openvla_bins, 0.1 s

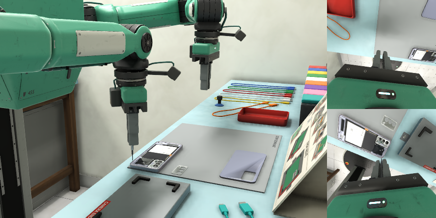R -67 64 793, 1 97 26, 23 25 -94, 8. L 120 -68 1037, -1 96 27, -40 24 -88, 8. Base. Camera 337, 0 -97 -26

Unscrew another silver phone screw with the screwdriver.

128 128 128 128 170 139 0 128 128 128 128 128 128 21 128 128 128
